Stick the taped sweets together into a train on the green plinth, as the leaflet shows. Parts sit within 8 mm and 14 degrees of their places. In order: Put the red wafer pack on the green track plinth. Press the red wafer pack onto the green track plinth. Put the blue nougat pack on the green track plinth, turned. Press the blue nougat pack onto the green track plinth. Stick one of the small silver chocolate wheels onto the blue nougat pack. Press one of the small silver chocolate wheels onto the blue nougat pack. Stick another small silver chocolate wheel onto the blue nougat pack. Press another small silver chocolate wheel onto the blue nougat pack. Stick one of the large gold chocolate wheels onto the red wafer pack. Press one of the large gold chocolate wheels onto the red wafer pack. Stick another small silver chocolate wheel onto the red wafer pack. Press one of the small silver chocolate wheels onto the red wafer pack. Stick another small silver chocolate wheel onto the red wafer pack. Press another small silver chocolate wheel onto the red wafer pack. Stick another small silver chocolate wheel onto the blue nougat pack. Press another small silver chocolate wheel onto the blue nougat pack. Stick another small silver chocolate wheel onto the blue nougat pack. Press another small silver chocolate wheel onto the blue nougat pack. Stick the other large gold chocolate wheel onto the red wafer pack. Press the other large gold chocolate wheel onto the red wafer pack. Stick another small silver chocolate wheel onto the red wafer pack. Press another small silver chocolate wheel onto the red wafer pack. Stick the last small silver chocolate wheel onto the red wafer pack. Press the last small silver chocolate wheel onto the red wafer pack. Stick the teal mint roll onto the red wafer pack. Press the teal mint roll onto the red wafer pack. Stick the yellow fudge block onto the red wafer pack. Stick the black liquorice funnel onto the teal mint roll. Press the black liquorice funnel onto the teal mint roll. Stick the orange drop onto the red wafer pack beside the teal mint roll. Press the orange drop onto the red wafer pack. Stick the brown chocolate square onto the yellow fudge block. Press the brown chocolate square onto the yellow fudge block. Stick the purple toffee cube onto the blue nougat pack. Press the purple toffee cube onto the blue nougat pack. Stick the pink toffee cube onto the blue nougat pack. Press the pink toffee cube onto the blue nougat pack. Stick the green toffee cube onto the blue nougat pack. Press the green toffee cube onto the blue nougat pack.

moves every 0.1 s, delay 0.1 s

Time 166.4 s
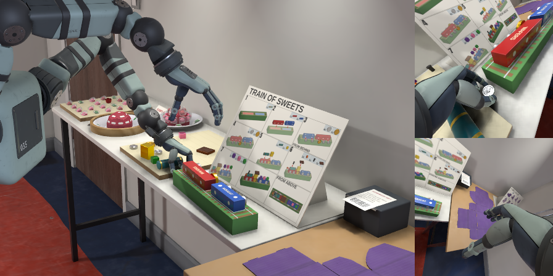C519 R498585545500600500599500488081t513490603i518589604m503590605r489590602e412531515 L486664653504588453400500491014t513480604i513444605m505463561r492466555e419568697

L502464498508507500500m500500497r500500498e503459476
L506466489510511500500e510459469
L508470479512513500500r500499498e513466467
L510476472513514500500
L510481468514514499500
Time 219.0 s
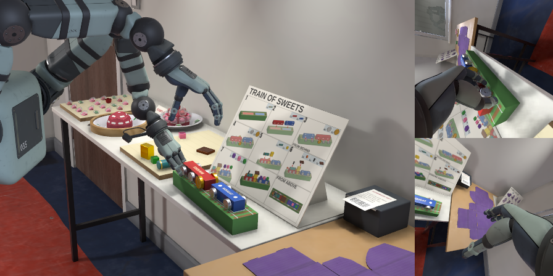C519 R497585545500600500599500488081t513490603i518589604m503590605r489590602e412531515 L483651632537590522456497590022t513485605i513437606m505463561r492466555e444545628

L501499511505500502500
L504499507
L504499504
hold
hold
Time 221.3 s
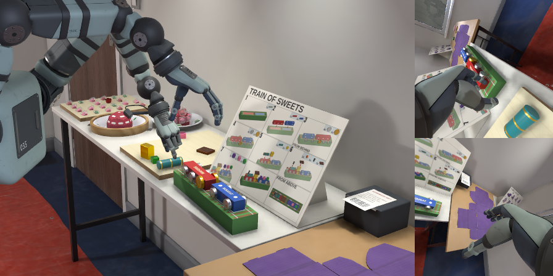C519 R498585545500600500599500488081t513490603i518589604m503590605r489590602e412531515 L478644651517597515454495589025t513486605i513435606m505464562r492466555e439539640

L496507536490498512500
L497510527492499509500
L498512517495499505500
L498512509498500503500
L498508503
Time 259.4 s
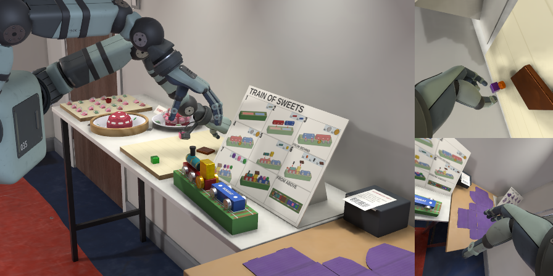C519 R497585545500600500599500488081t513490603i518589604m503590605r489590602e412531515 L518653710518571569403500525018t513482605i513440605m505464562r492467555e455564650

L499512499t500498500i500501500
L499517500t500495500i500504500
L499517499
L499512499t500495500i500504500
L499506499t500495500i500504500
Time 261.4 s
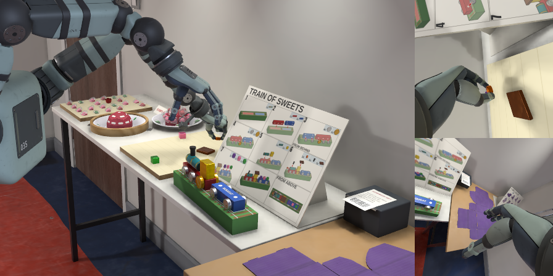C519 R498585545500600500599500488081t513490603i518589604m503590605r489590602e412531515 L512648697505589546401500512006t512473605i513447605m505463557r492466551e449553650

L488489478482491501500
L488490478482491501500
L488491478482492500500
L487492479482492500500
L487492478482492499500
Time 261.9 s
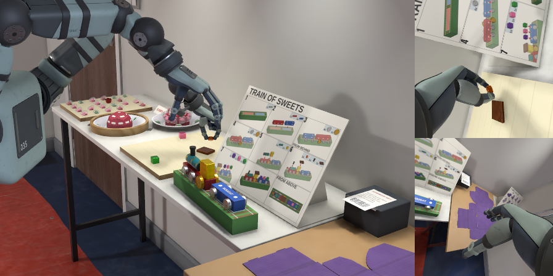C519 R497585545500600500599500488081t513490603i518589604m503590605r489590602e412531515 L506644685500599515400500496006t512473605i513447605m505463557r492466551e441545654

L487493478482492498500
L487494478482492498500
L487494478482491498500
L487495477482491497500
L486496477482492496500
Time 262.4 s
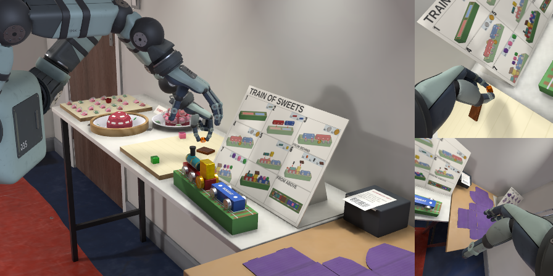C519 R497585545500600500599500488081t513490603i518589604m503590605r489590602e412531515 L500641672503598482402500481006t512473605i513447605m505463557r492466551e433540661

L486496478482492495500
L486496478482492495500
L486497477483492495500
L486499477483492495500
L487500477483492494500
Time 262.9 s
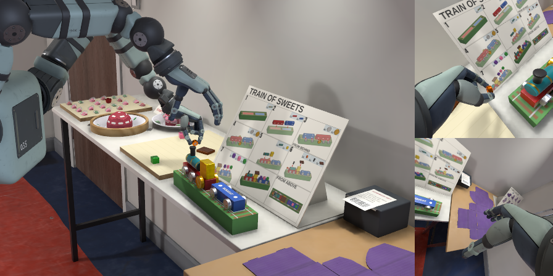C519 R497585545500600500599500488081t513490603i518589604m503590605r489590602e412531515 L494640659516587454406500467006t512473605i513447605m505463557r492466551e425540671

L488502477486493494500
L489504477489494495500
L491507480492496496500
L494508485
L497506491498500499500
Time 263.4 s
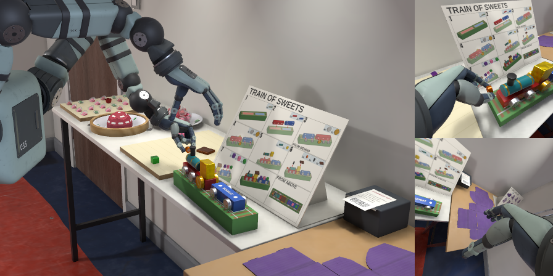C519 R497585545500600500599500488081t513490603i518589604m503590605r489590602e412531515 L490642648529574439410500457006t512473605i513447605m505463557r492466551e423546680

L498503495
hold
hold
hold
L500503495500499500500
L501506491
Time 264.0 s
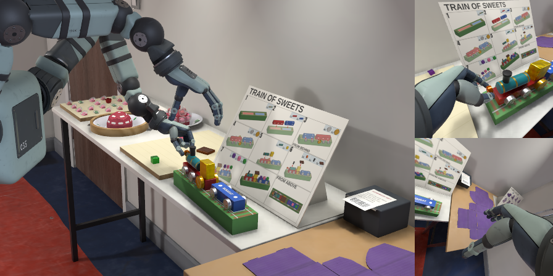C519 R497585545500600500599500488081t513490603i518589604m503590605r489590602e412531515 L489643646529573438410500457006t512473605i513447605m505463557r492466551e425548681

L502506490500499500500
L502504490
L501501493
L500500496t501496499i500504499
L500499498t500499500i500501500
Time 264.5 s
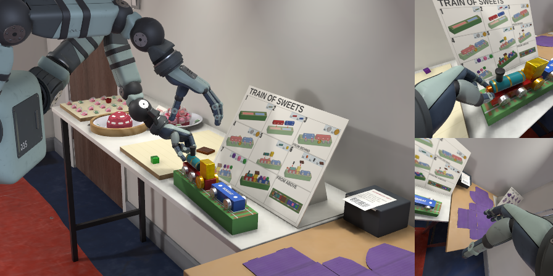C519 R498585545500600500599500488081t513490603i518589604m503590605r489590602e412531515 L490646642530573439410500456006t512473605i513447605m505463557r492466551e429550680

L500500498t500501500i500499500
hold
Lt500501500i500499500
Lt500501500i500498500
Lt500504500i500496500
Lt500505500i500495500
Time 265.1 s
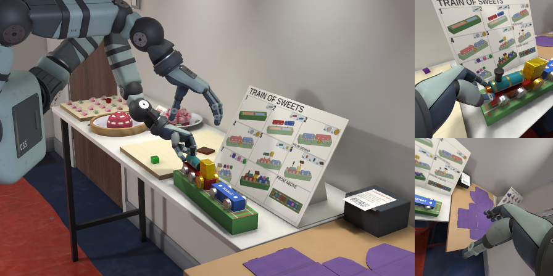C519 R497585545500600500599500488081t513490603i518589604m503590605r489590602e412531515 L491646642530573439410500456008t512475605i513445605m505463557r492466551e429550680

L499500500t500506500i500495500
L497499504t500503500i500496500
L494499508i500499500m500500501r500500501
L491498507501500502500i500502500m500500503r500500503
L489498502501500505500m500500504
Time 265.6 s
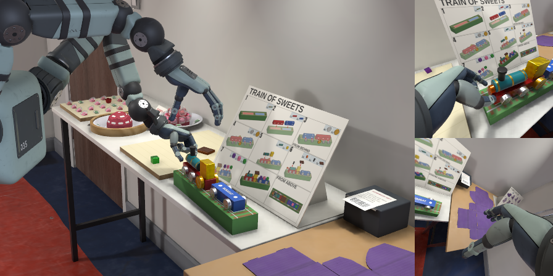C519 R498585545500600500599500488081t513490603i518589604m503590605r489590602e412531515 L490646644530573439410500456016t512480605i513440605m505463558r492466551e428551681

L490497496500500508500m500500502r500500503
L491497493500500508500m500500502
L494498492500500506500r500500502
L498499493m500500502
L500499495
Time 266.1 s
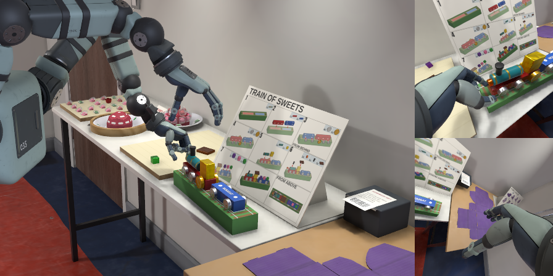C519 R497585545500600500599500488081t513490603i518589604m503590605r489590602e412531515 L486645642521576439411490456015t512480605i513441605m505464561r492466555e427544675

L500499495i500501500
hold
hold
hold
hold
L498498500i501502500
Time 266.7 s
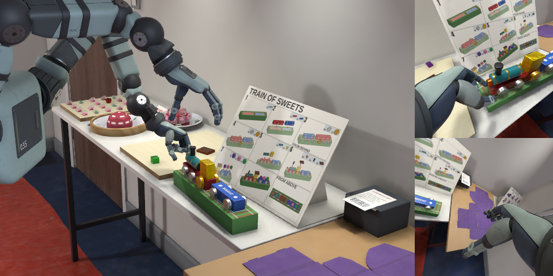C519 R497585545500600500599500488081t513490603i518589604m503590605r489590602e412531515 L486645642521577439411490455015t512480605i512441605m505464562r492466555e427544674

L497495504
L497488511501500500500
L498482519503499501500t501501500i500498500e486483491
L502483527506496502500t501505500i500494500e490481482
L507489532510494503500t501508500i500491500
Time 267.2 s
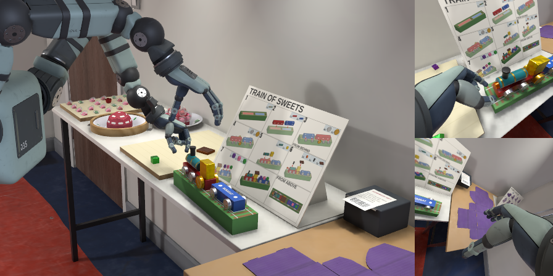C519 R497585545500600500599500488081t513490603i518589604m503590605r489590602e412531515 L485640648521578441411490455016t512481605i513442605m505464562r492466555e423540673

L512496538514493505500t500511500i500489500
L515501542516492506500
L515504544516490507500
L515506544515490508500
L516508543516490509500
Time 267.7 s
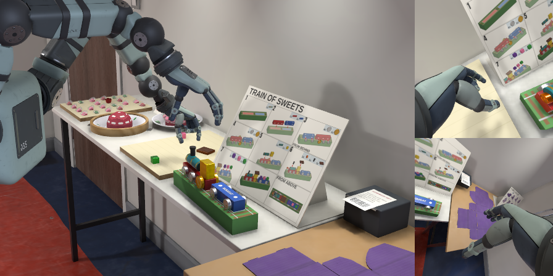C519 R498585545500600500599500488081t513490603i518589604m503590605r489590602e412531515 L492640670519592465420494440033t513492605i513430605m505464563r492466555e426535662

L516510542515490509500
L515511541515490509500
L515513540514490509500
L513515535512491509500
L511516529510493507500
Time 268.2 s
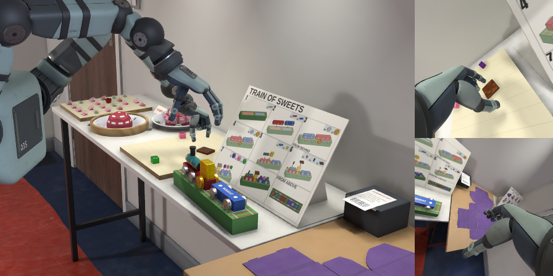C519 R498585545500600500599500488081t513490603i518589604m503590605r489590602e412531515 L500647693506600492433498426033t513492605i513430605m505464563r492466555e440543653

L507516520506496504500
L503514511503498502500
L500509505
L499504502
hold
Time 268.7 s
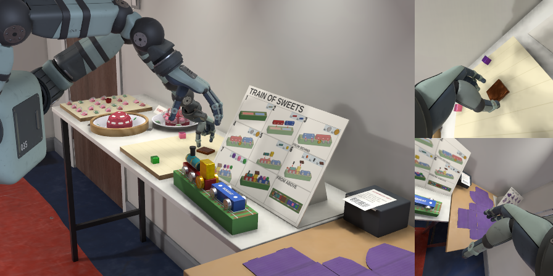C519 R497585545500600500599500488081t513490603i518589604m503590605r489590602e412531515 L502654701500600500437500422033t513492605i513430605m505464563r492466555e448553652

hold
hold
L500503497
L500507496500501500500t500498500i500502500
L499512497t500494500i500505500
L499513499
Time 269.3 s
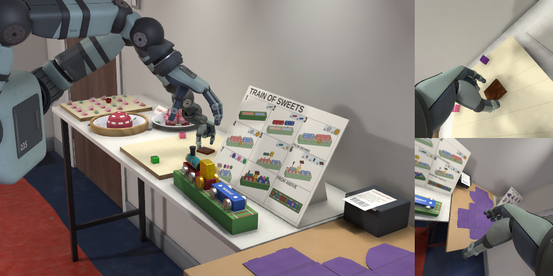C519 R497585545500600500599500488081t513490603i518589604m503590605r489590602e412531515 L503657701500600500437500423032t513491605i513430605m505464563r492466555e449554652

L499510499t500495500i500505500
L499505499t500496500i500505500
L499502499t500496500i500505500
Lt500501500i500501500
Lt500496499i500504499m500500499
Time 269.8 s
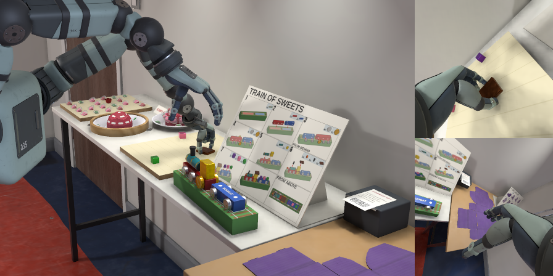C519 R497585545500600500599500488081t513490603i518589604m503590605r489590602e412531515 L503660701500600500437500423024t513486605i513436606m505464563r492466555e451557653

Lt501492499i501509499m500500497r500500498
Lt501488498i501511498
L498499499m500500497r500500497
L498490496t501488498i501512498m500500497
L499479490r500500498
L499470478500502500500m500500497r500500498
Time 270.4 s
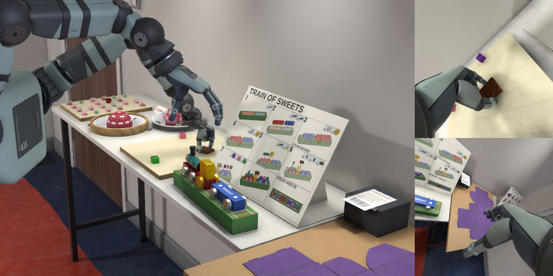C519 R498585545500600500599500488081t513490603i518589604m503590605r489590602e412531515 L503658700500600500437500423022t513485604i513437605m505463558r492466552e450557653

L499468466500504500500
L499470457500506500500m500500497r500500498
L500472453501507500500
L500475450500508501500t500488498m500500498r500500498
L500476448500508501500
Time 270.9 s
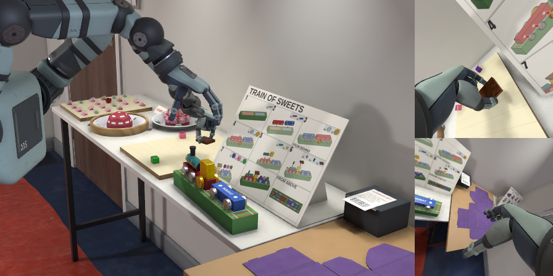C519 R497585545500600500599500488081t513490603i518589604m503590605r489590602e412531515 L503643680500600501430501429022t513485604i513437605m505463554r492466550e444544641

L499478448500508500500
L499480447500508500500m500499499r500499498
L499483447500508500500
L500484446500508500500
L500486445500508500500
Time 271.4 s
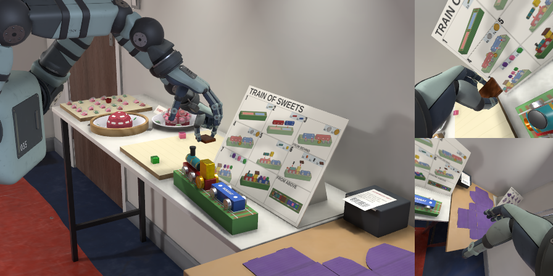C519 R497585545500600500599500488081t513490603i518589604m503590605r489590602e412531515 L504633653500600501420500440023t512485604i513437605m505463553r492465547e435536625

L501488445500508500500
L500491445500508500500e491498484
L500493446500508500500e495498495
L500496451499506500500e500501498
L500500458499505500500e504504497
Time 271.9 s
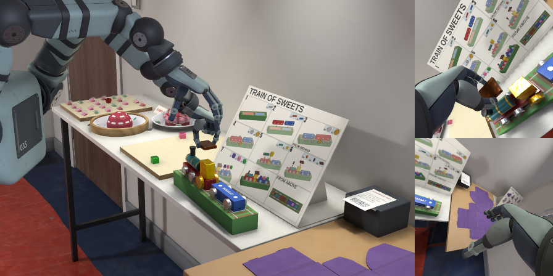C519 R497585544500600500599500488081t513490603i518589604m503590605r489590602e412531515 L504628624500600501412501452023t512485604i513437605m505462553r492465547e428534615

L500505470e507506496
L499508482e509506499
L499506492e509505503
L499503497e507503505
hold
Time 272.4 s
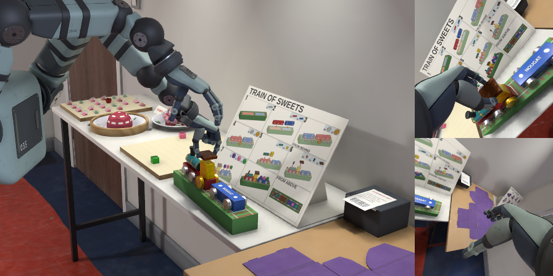C519 R498585544500600500599500488081t513490603i518589604m503590605r489590602e412531515 L505630612500600500411500455023t512485604i513437605m505462553r492465547e430535614

hold
hold
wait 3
L500500501
hold
L499499501
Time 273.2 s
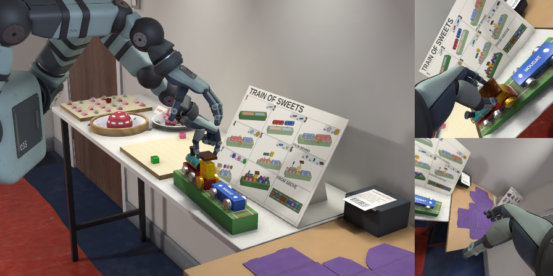C519 R497585544500600500599500488081t513490603i518589604m503590605r489590602e412531515 L505631613500600500411500455023t512485604i513437605m505462553r492465547e431536615

hold
hold
L500504502
L501509503
L501508502
L500504501t501491499i501509499r500499500
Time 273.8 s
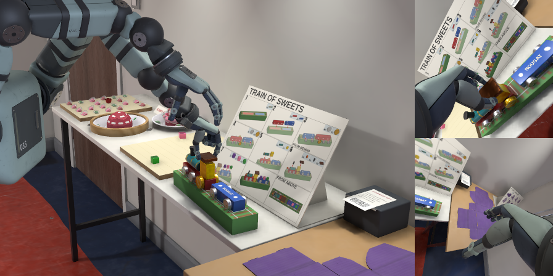C519 R497585544500600500599500488081t513490603i518589604m503590605r489590602e412531515 L505632613500600500411500455023t512485604i513437605m505462553r492465547e432536615

L499501500t500497500i500503500
Lt500501500i500499500r500501500
L499500500r500501500
Lt500501500i500499500
Lt500501500
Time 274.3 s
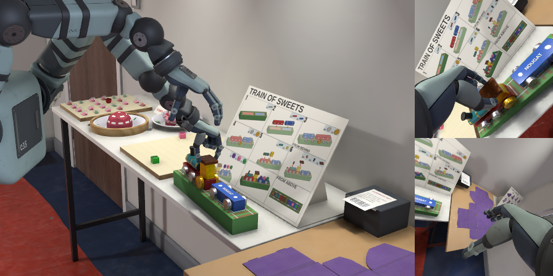C519 R497585544500600500599500488081t513490603i518589604m503590605r489590602e412531515 L505634613500600500411500455025t512487605i512436605m505462553r492465547e433537615

Lt500503500i500497500
Lt500505500i500495500m500501503r500500502
L499498500t500504500m500501506r500501505
L499495500m500501506r500502505
L497491500m500500505r500501505
L492490498m500500504r500500504
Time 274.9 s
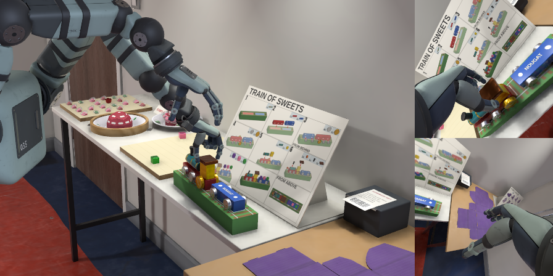C519 R497585544500600500599500488081t513490603i518589604m503590605r489590602e412531515 L506633613500600500411500455032t512491605i512431605m505464558r492466551e433537615

L486492496
L482495494m500500502
L481499493r500500501
L487503496
L494504498
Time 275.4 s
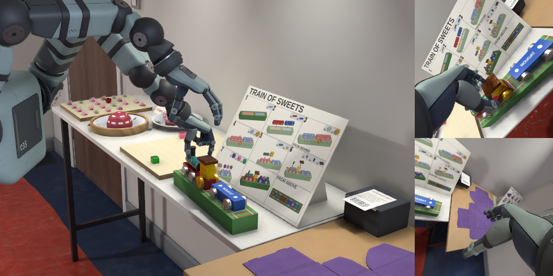C519 R497585544500600500599500488081t513490603i518589604m503590605r489590602e412531515 L499630611500600500411500455032t512492605i512430605m505464562r492466555e428533614

L498504500
L499503500
hold
hold
L499497501
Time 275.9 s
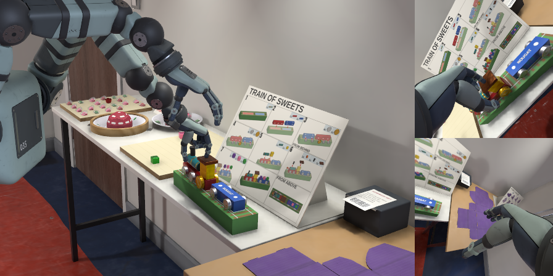C519 R497585544500600500599500488081t513490603i518589604m503590605r489590602e412531515 L498632610501600500411501455032t512492605i512430605m505464562r492466555e428534614

L499492503t501499500
L501488515
L503487529500499500500t500498500i500501500
L505489544500498501500t500495500i500505500
L506493553500496501500
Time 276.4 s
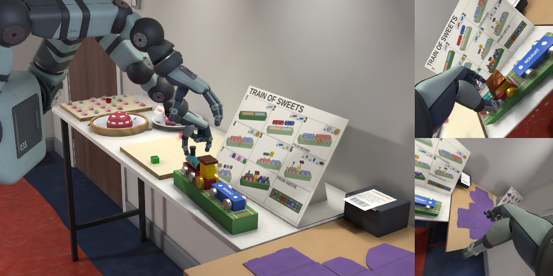C519 R497585544500600500599500488081t513490603i518589604m503590605r489590602e412531515 L498628616500600500411501455031t513491605i512430605m505464562r492466555e426531618

L507497557501495501500t500495500i500505500
L507500557501494500500t500496500i500504500
L507502557501493500500i500504500
L507504557501493500500t500500499i500502500
L508506557501493500500t500499500i500502500
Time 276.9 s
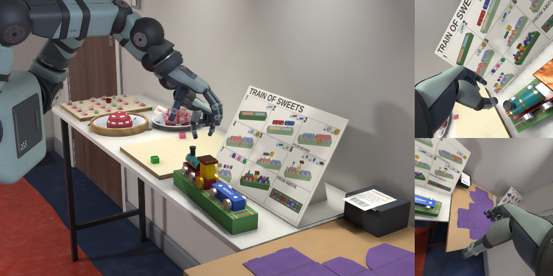C519 R497585544500600500599500488081t513490603i518589604m503590605r489590602e412531515 L502627645499600501416499446022t513485605i512437605m505464562r492466555e429531633

L508509556500493500500i500500499
L509512556500492500500i500500499
L509514555500491500500i500499500
L509517553500491500500
L509519552500491499500i500500501
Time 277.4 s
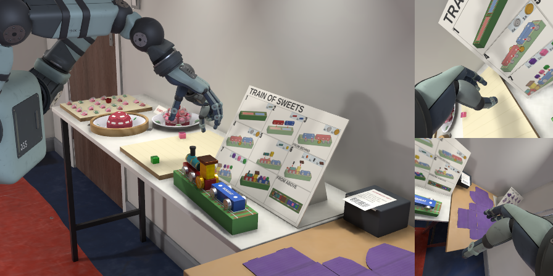C519 R497585545500600500599500488081t513490603i518589604m503590605r489590602e412531515 L507633675498600501424499435020t513484605i513438605m505464562r492466555e436538648

L510522552500491498500
L511523551500490498500
L514524549500490499500
L518524546500490499500
L522521538500492499500
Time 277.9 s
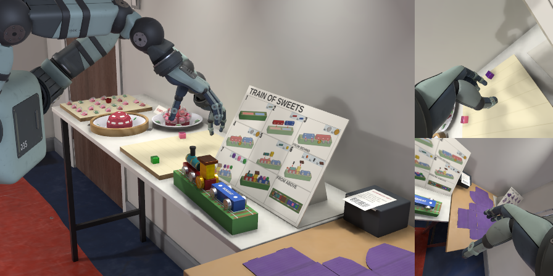C519 R497585545500600500599500488081t513490603i518589604m503590605r489590602e412531515 L513645702498600500436499423021t513484605i513438606m505464562r492466555e445553660

L526516530500494498500
L524509517
L518503507
L511500500
L505499499
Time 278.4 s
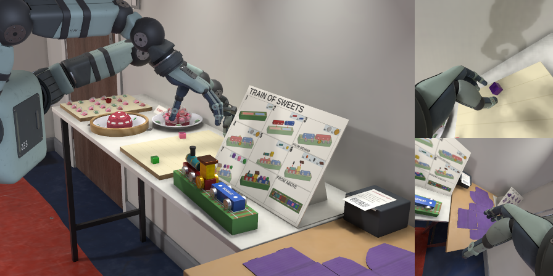C519 R498585545500600500599500488081t513490603i518589604m503590605r489590602e412531515 L524653716500600500444500417021t513484605i513438606m505464562r492466555e453572664

hold
hold
hold
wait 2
L498497498
hold
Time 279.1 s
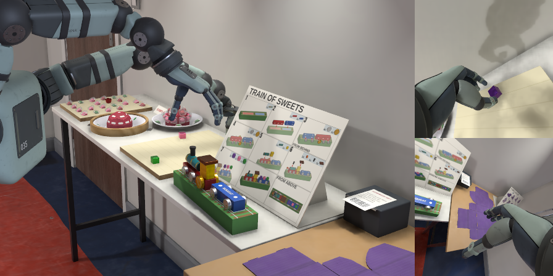C519 R497585545500600500599500488081t513490603i518589604m503590605r489590602e412531515 L526653716500600500444500417021t513484605i513438606m505464562r492466555e454574664

hold
hold
L498503499
L498507500
L498512500
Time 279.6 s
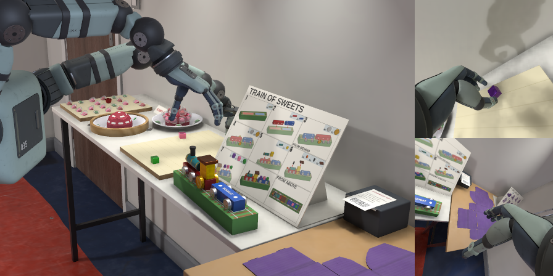C519 R497585545500600500599500488081t513490603i518589604m503590605r489590602e412531515 L526654716500600500444500417021t513484605i513438606m505464562r492466555e454573664

L498513500t500498500i500503500
L498510499t500495500i500507500
L498505499
L499501499500500500500t500495500i500507500
Lt500496500i501507500
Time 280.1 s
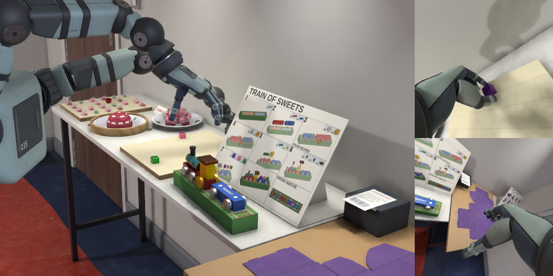C519 R498585545500600500599500488081t513490603i518589604m503590605r489590602e412531515 L525659716500600500444500417013t513479605i513443606m505464562r492466555e455577664

Lt500496500i501507500
Lt500498500i500504499
L498499499t500494498i500507497m500500499r500500499
L498497500t501489497i502511496m500500497r500500497
L497488503t501487496i502511496
